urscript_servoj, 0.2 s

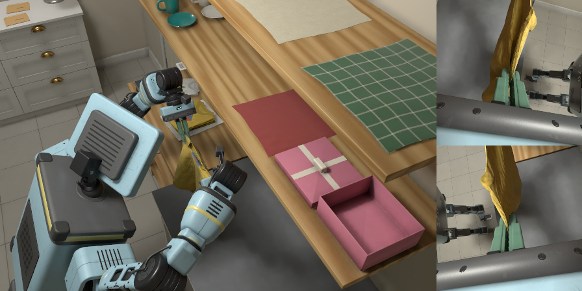R joints 2 140 52 86 -19 80 126, 473 -175 439, 1 58 -81, 100 -1 0, 3. L joints 132 24 -49 84 113 -102 -16, 474 62 440, -1 -59 -81, -100 2 0, 5. Torso joints 365. Base. Camera 157 -948 1449, 28 65 -71, 91 -42 -2
servoj([0.0355, 2.4435, 0.9076, 1.5058, -0.3260, 1.4001, 2.1998]) # right
rq_move(249) # right
servoj([2.3089, 0.4212, -0.8502, 1.4725, 1.9772, -1.7851, -0.2727]) # left
rq_move(243) # left
set_torso([0.365])
set_base([0.000, 0.000, 0.0000])

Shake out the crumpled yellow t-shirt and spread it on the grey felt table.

servoj([0.0734, 2.3673, 0.8799, 1.6513, -0.3439, 1.3276, 2.2179]) # right
rq_move(254) # right
servoj([2.2440, 0.4639, -0.8339, 1.6222, 1.9809, -1.7244, -0.2014]) # left
rq_move(239) # left
set_base([0.000, 0.000, 0.0001])
